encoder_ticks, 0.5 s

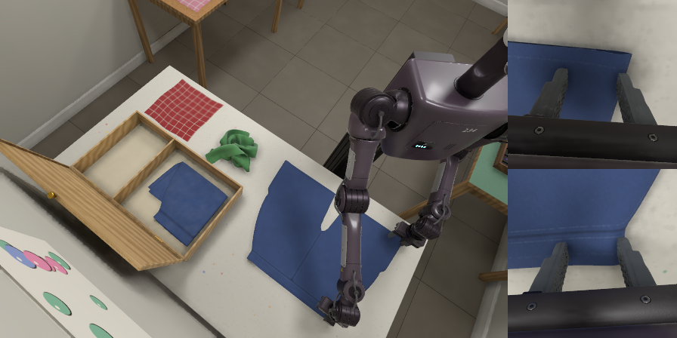R joints 38 -2 2 36 10 -73 23, 611 -224 25, 0 0 -100, 56 83 0, 49. L joints -17 8 -21 104 -12 -84 0, 324 113 25, 0 0 -100, 56 83 0, 49. Torso joints 860. Base. Camera 586 -604 1208, -42 7 -90, -3 100 9
2476,2023,2075,2462,2167,1212,2312,49,1850,2143,1810,3226,1909,1090,2053,49,860,0,0,2048

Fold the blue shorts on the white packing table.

2489,2024,2079,2428,2161,1234,2315,49,1855,2144,1807,3210,1913,1102,2057,49,860,0,0,2048
